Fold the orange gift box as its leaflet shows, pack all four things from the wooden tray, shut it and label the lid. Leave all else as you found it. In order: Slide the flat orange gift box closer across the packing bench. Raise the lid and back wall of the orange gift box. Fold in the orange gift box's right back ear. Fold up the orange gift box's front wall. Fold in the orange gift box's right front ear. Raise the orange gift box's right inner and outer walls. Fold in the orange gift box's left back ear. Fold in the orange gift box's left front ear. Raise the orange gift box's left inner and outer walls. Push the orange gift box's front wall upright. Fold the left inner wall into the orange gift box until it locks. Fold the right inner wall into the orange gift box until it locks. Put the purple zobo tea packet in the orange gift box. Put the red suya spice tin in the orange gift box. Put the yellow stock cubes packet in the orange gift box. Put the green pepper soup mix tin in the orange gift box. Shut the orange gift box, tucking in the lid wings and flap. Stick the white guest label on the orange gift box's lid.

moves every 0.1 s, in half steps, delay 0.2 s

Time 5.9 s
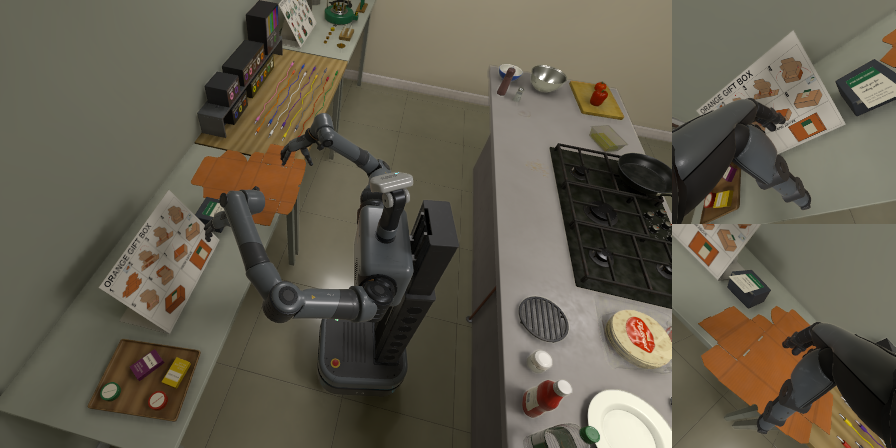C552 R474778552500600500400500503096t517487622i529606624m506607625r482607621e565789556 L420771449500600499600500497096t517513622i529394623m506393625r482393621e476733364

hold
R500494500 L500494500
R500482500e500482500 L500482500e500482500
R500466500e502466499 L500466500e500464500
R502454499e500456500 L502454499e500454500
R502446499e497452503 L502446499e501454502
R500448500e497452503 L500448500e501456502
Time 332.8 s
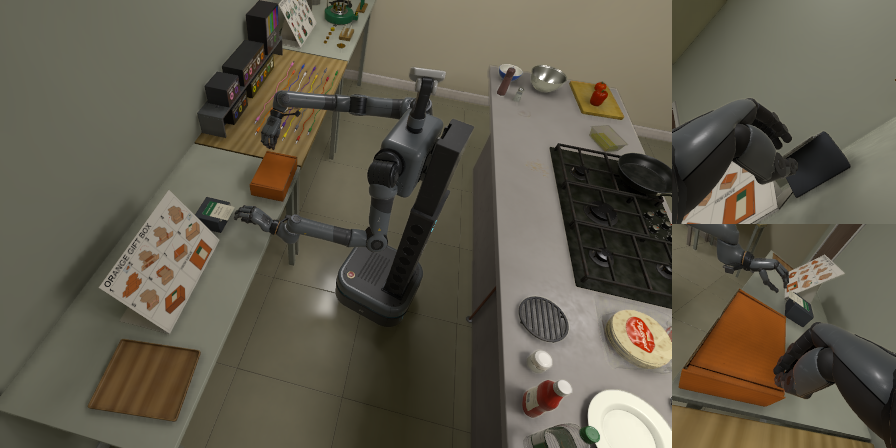C552 R441795598495599491455490411000t517541623i524552625m506552624r487552621e540752627 L419808500411541521540591491025t517474624i525433625m506433625r486433621e560810478

L449500511
L471498506
Le490498495
Rt500502499
hold
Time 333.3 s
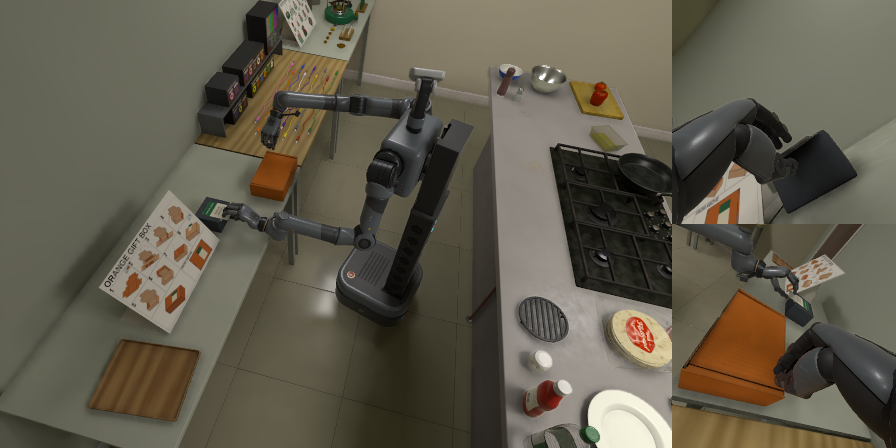C552 R441796598495599491455490412000t517541623i524552625m506552624r487552621e540752627 L407808502411541521540591491025t517474624i525433625m506433625r486433621e547810479

Lt500497500i500503500m500503500r500503500
Rt501502500 Lt500494500i500505500m500505500r500505500
Li500505500m500505500r500505500
Lt500495500i500505500m500505500r500505500
Lt500495500i500505500m500505500r500505500
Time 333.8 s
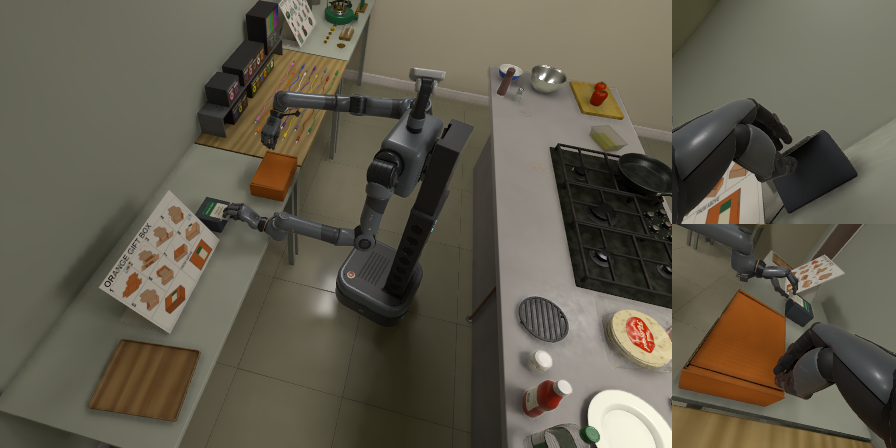C552 R441796598495599491455490411000t516541623i524552625m506552624r487552621e540752627 L407808502411541521540591491017t517470624i525436625m506436625r486437621e547809478

Lt500496500i500505500m500505500r500505500
Lt500495500i499505500m500505500r500505500
Lt500495500i499506500m500505500r500505500
Lt500495500i499506500m500506500r500505500
Lt500499499i500502499m500501499r500505500
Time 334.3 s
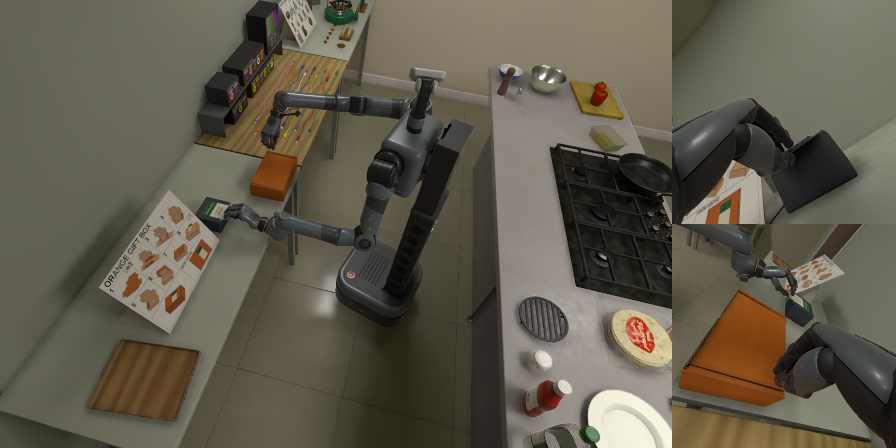C552 R441795598495599491455490411000t516541623i524552625m506552624r487552621e540752627 L407808502411541521540591491002t517462624i524444625m506444625r487445621e547809478

Ri500497499 Lt501493497i500504498m500502498r500504500
Lt502487495i499507497m500503498r500503499
Lt502484494i499509496m500504498r500504498
hold
Lm500505498
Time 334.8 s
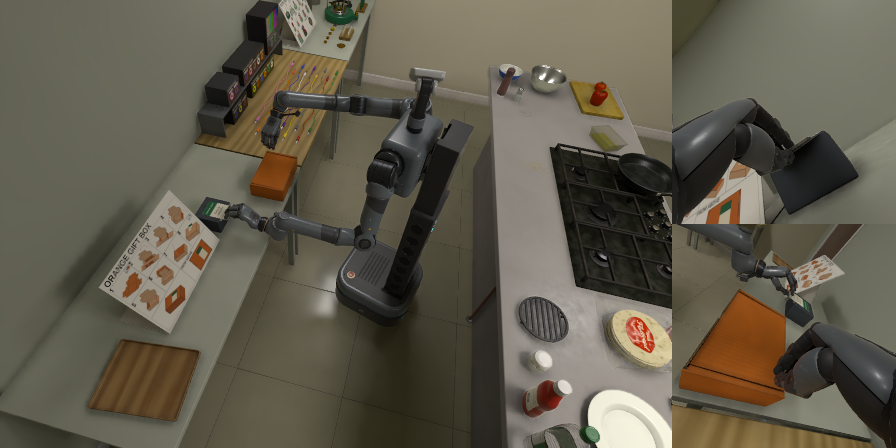C552 R441795598495599491455490411000t516541623i524552625m506552624r487552621e540752627 L407807502411541521540591490000t517461623i524446625m506445625r487448622e547809478

Lt502486495
hold
hold
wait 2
L502498499
L506486498
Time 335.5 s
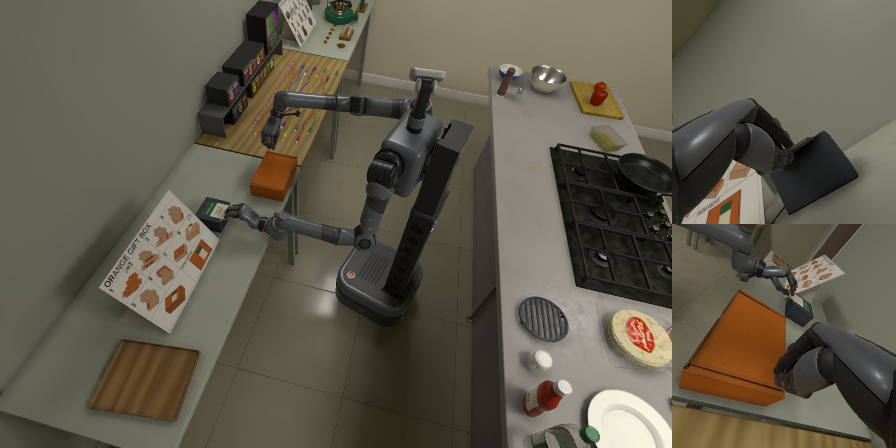C552 R441795598495599491455490411000t516541623i524552625m506552624r487552621e540752627 L407807502411541521539591490000t517460623i524446624m506446625r487448621e547810479

L510470497
L517448496
L521434498e488422387
L520430499e490428417
L515426503500504503500e491436437
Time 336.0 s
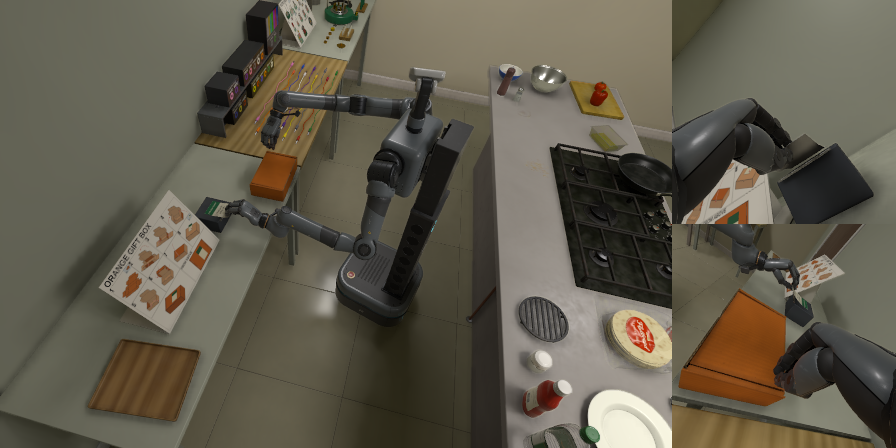C552 R441795598495599491455490411000t516541623i524552625m506552624r487552621e540752627 L410799501411541521540591491000t517458622i524446624m506446625r487451620e546801461

R500502503 L510432518501516510500
L505442527500526518500
L500460534501530523500e505600614
R500498503 L498478541501532523500e490600642
L506488553501528523500t502489496m500505497e484568624
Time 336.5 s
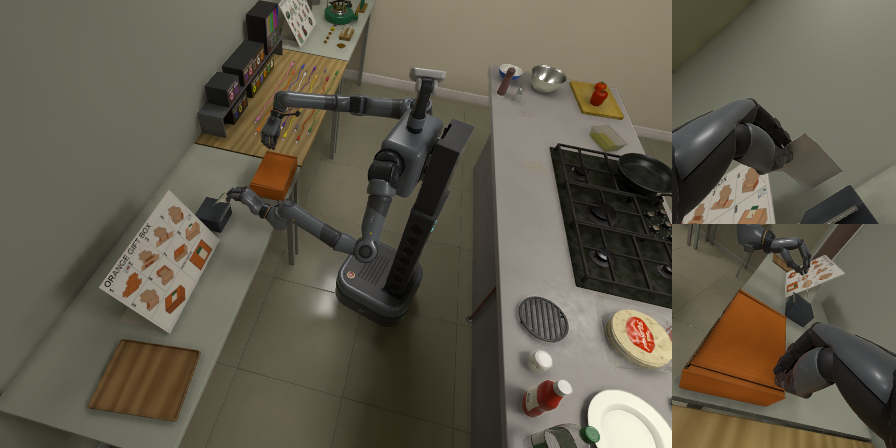C552 R442796598495599491455490411000t516541623i524552625m506552624r487552621e540752627 L413781505411533533530594486000t517458622i524446624m506446625r487452620e545793452

L527492569504514517500
R502500499 L548496585508500512500
R502498496 L564500598508490506500
L570504608507484502500e570518558
L572508610503482495500
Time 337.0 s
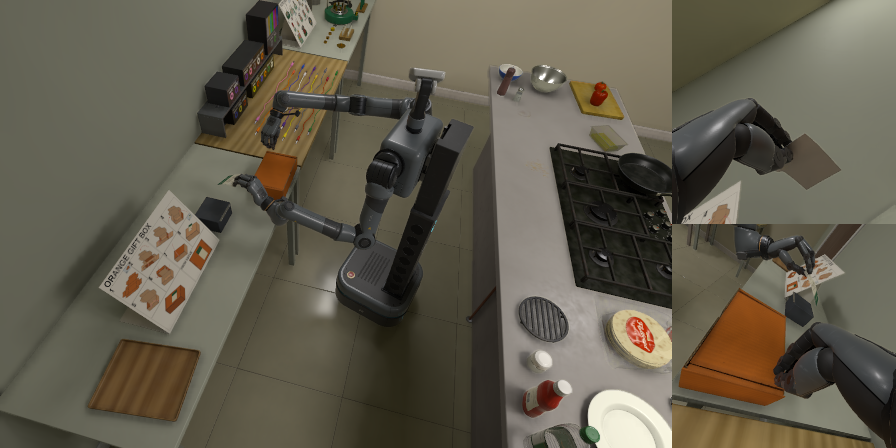C552 R441796599495599491455490411000t516541623i524552625m506552624r487552621e540752627 L420778524412517545512598487000t517458622i524446624m506446625r487452620e547811481

L570512611501484489500
L572514610499484483500
L572520607496484480500e487490456
L571528605495484475500
L565520602496486477500e481506524
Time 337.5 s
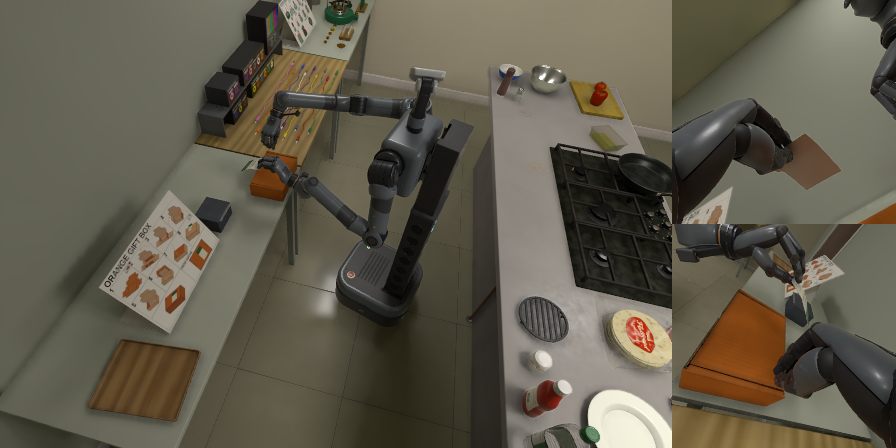C552 R441795598495599491455490412000t516541623i524552625m506552624r487552621e540752627 L439781554408524531523597491000t517458622i524446624m506446624r487452620e559812484

L555516587494488481500e467504517
R501500502 L539512559497492487500e476504521
L519506529499496493500
hold
L500500500
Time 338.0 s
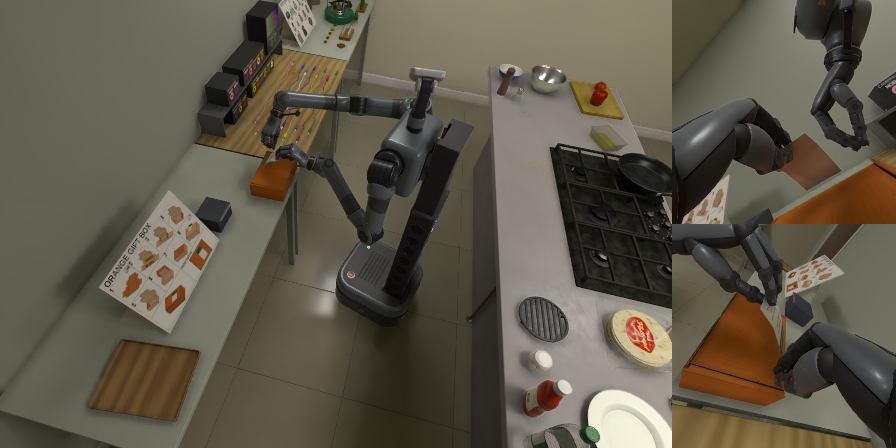C552 R441796599495599491455490412000t516541623i524552625m506552624r487552621e540752627 L454786575410540519539592492000t517458622i524446624m506446624r487452620e555813488

hold
hold
L500520494500496500500e498498491
L502538490500494500500e504498492
L506540492500494500500
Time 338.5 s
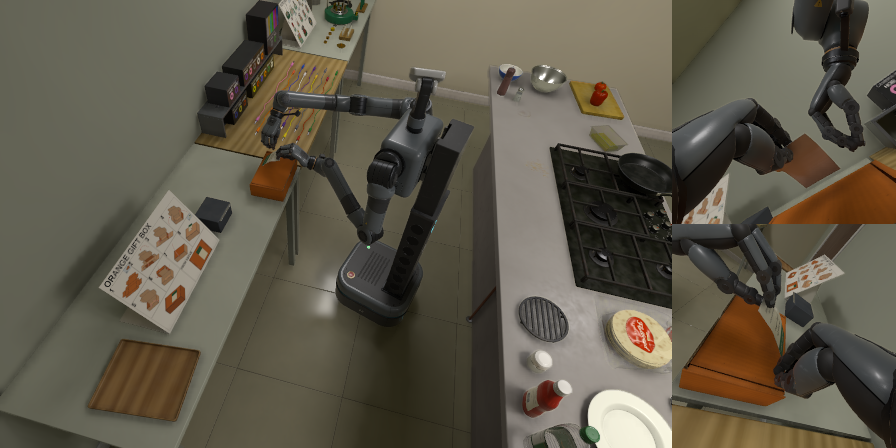C552 R441795598495599491455490412000t516541623i524552625m506552624r487552621e540752627 L454786575411541519540591492000t517458622i524446624m506446624r487452620e555813489

L510536497
L516534497
L519534497
L516536497
L513534497
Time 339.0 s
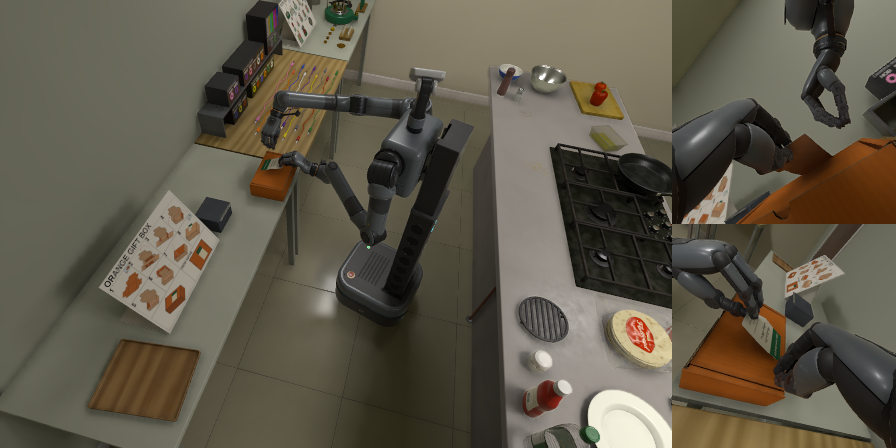C552 R442795598495599491455490411000t516541623i524552625m506552624r487552621e540752627 L457796573410541516540591493000t517458622i524446624m506446624r487452620e558812487

L506520498
hold
Lt502490497m500506497
hold
R499502496
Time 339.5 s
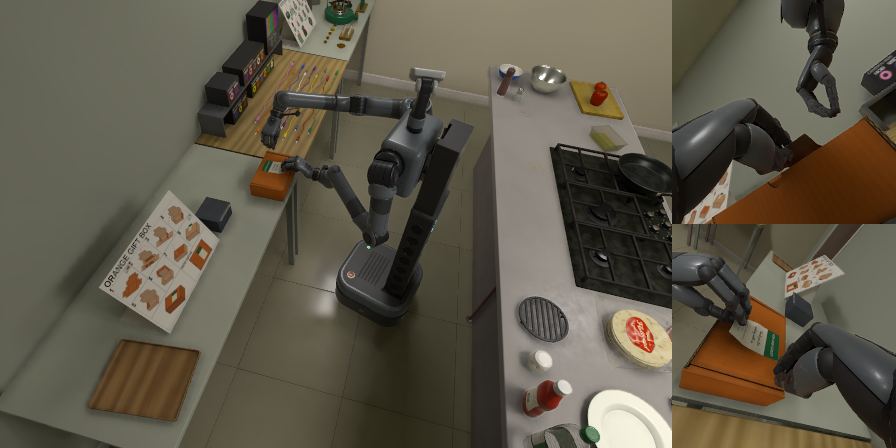C552 R442795598495599491455490411000t516541623i524552625m506552624r487552621e540752627 L459802573410541516540591493000t517458622i524446624m506446624r487452620e560812485

R498506476 L500500500
R497510450
R497516429
R496518417
R495516429
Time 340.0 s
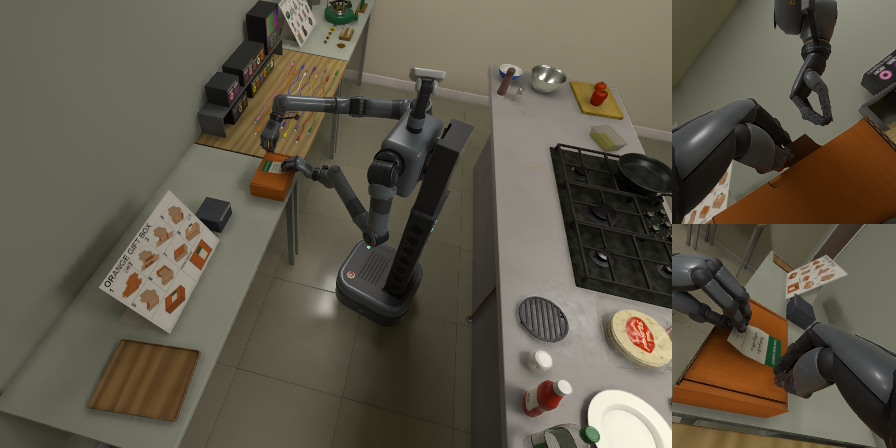C552 R441797591495599491455490411000t516541623i524552625m506552624r487552621e540753625 L459802573410541516540591493000t517458623i524446624m506446624r487452620e560812485

R497516447498500501500e493502480
R500520469
R500524487
R499528496
R500526497
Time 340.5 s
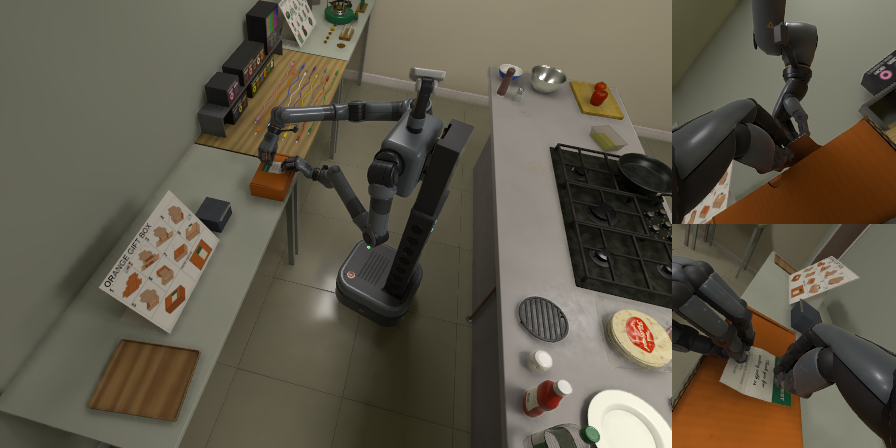C552 R440802576495599491455489412000t516541623i524552625m506552624r487552621e538755619 L459802573410541516540591493000t517458623i524446624m506446624r487452620e560812485

R502526499t501512495i499492497m500497499
Rt503522490i499486494m500494497
Rt505527486i499482491m500492496
Rt505526487i499483492
Lt501492497i499507498m500505498
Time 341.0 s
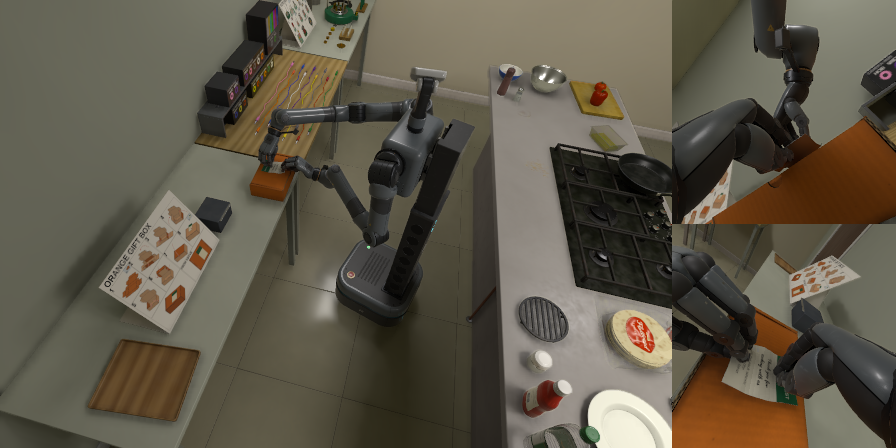C552 R440804576494599490455489412000t515544622i524551624m506551624r487552621e538756618 L459802573410541516540591493000t517458623i524446624m506446624r487452620e560812485

Rt506525488 Lt500497499i500502499m500502499
Lt500501500i500499500m500499500r500499500
Lt500501500i500498500m500498500r500498500
Lt500502500i500498500m500498500r500497500
Lt500502500i500497500m500497500r500497500
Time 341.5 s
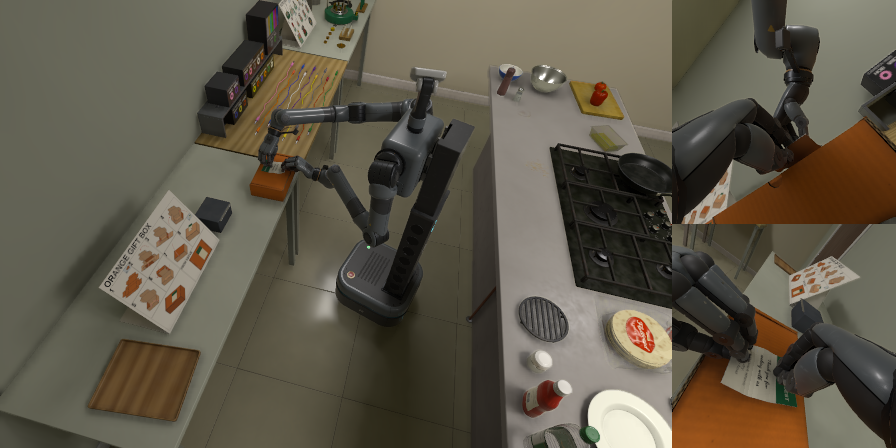C552 R440804576494599490455488412000t515545621i524550624m506551624r487552621e538756617 L459802573410541516540591493000t517460623i524446625m506445625r487451620e560812485

Lt500505500i500495500m500495500r499493500
Lt500505500r499491501
Lt500505499i500497500r499492501
hold
hold
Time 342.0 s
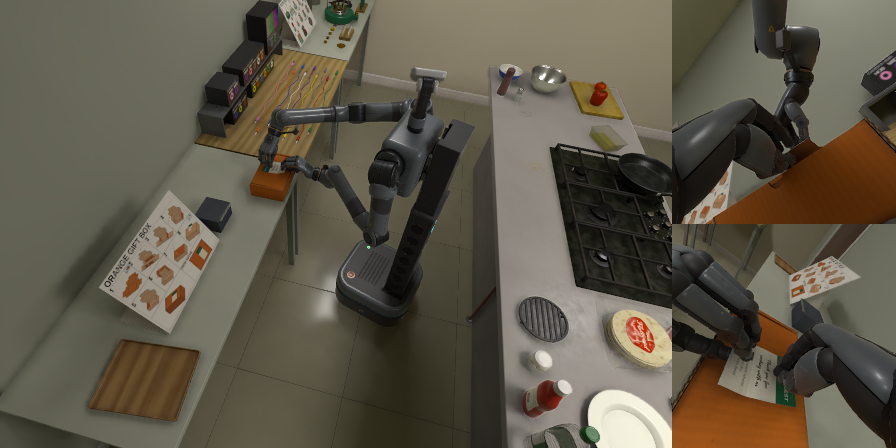C552 R440804576494599490455488412000t515545621i524550624m506552624r487552621e538756618 L459802573410540516540591493010t516467624i525440624m506440625r486442620e560812485

Lt500503500
L500502500t500503501
L500500500
L498500501
L497498500
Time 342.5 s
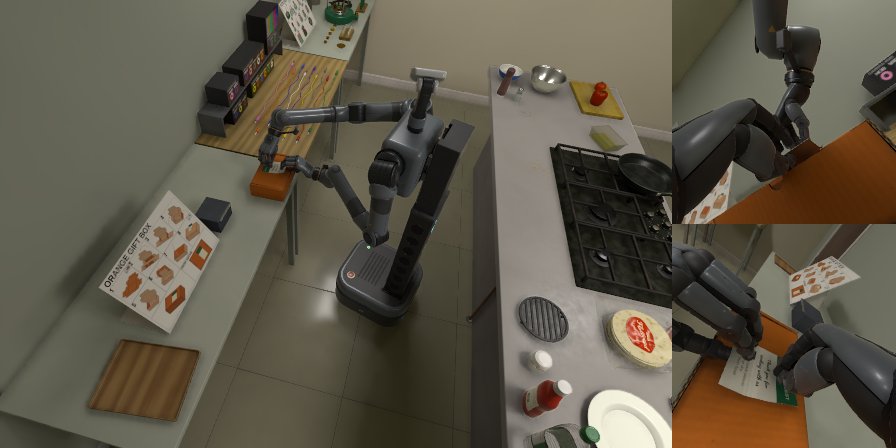C552 R440804576494599490455488412000t515545621i524550624m506552624r487552621e538756618 L459801573410541516540591494012t517468623i525439624m506439625r486439621e560812485

L500496500
L502494499t501499500
L503492500
L504490499t500497500
R500524503 L509488498t500496499
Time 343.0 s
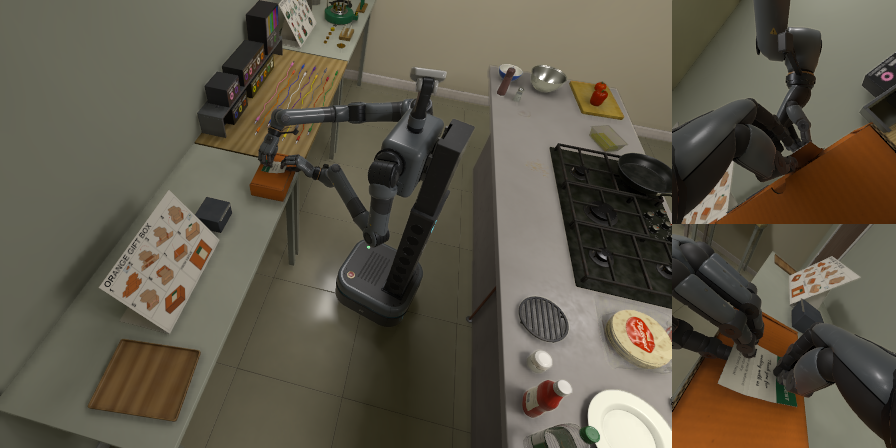C552 R440804576494599490455488412000t515545622i524550624m506552624r487552621e538756618 L459800573410541516540591493016t517471624i525439624m506439625r486439621e560812485

L514488498t500495499
L514490498
L509492498t500499500
L510494497
L517496496
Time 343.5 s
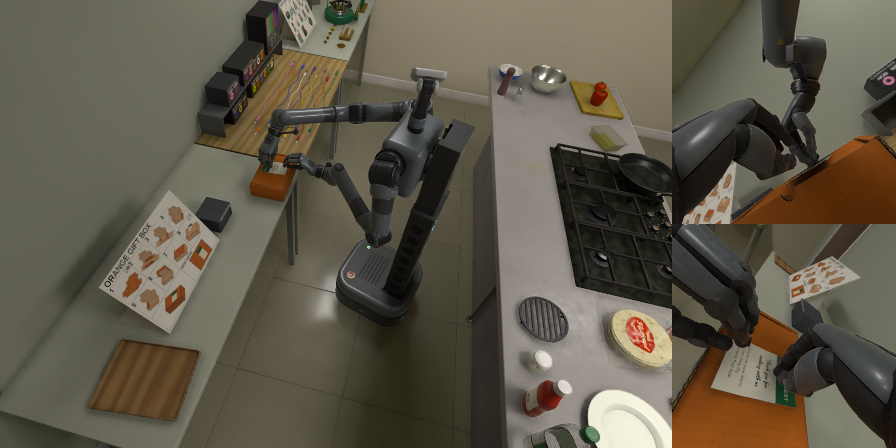C552 R440804576494599490455488412000t515546621i524550624m506552624r487552621e538756617 L463796572410540516540591493011t517467624i525439624m506439625r486439621e562811484

L517496496
L509498498
hold
hold
hold
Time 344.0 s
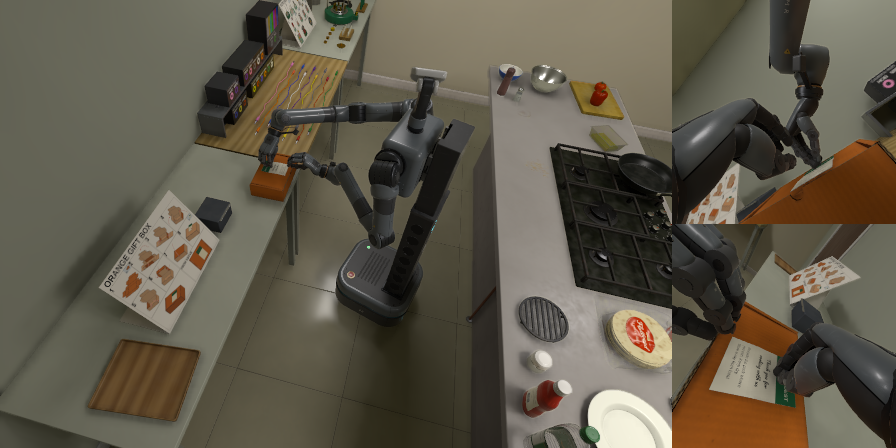C552 R440804576494599490455488412000t515546621i524550624m506552624r487552621e538756617 L467795571410541516540591494012t517467624i525439624m506439625r486439621e565811483

hold
hold
L493506501
L492506499
hold
hold
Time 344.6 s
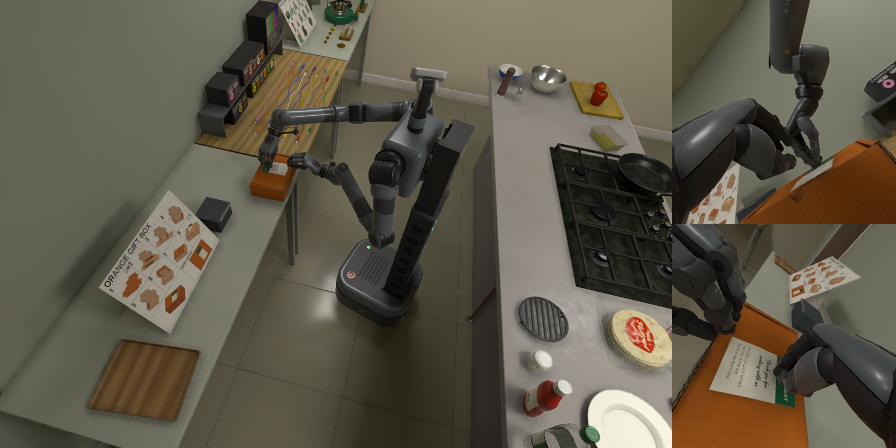C552 R440804576494599490455488412000t515546621i524550624m506552624r487552621e538756617 L467795571410540516540591493012t517467624i525439624m506439625r486439621e565811483

R501506502 L491492474500492506500
R507492502 L485478445499484514500
R517486499 L481468422501478520500
R529484494 L485462411502476521500
R537494495 L488462418502476521500
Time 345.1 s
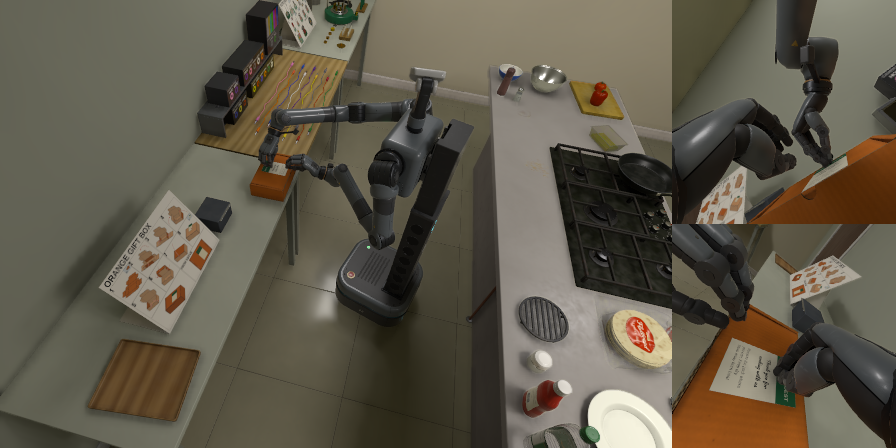C552 R441804576495599490455489412000t515546621i524551624m506552624r487552621e539757619 L465793565407536510536593495012t517467624i525439624m506439625r486439621e566810481

R536506496 L488472437501480517500e497494481
R521520498 L490484464501488510500
R509528498
R504520499
R504512499
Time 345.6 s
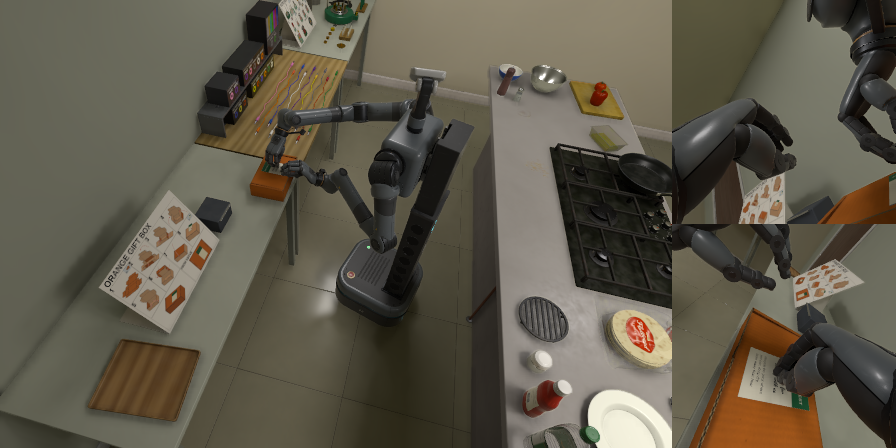C552 R449804575495599490455489412000t515546621i524551624m506552624r487552621e544763629 L461784546402521494521598502012t517467624i525439624m506439625r486439621e567808475

R506500498 L499502498
R510486497e502492514
R520482496
R530486495
R533498493
